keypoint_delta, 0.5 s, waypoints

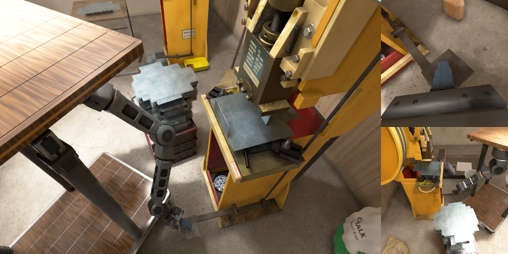R -18 1180 263, 70 67 -24, -33 1 -94, 0. Camera 1373, -1 79 62, 100 1 0

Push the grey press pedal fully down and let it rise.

R504556498500501506498501497
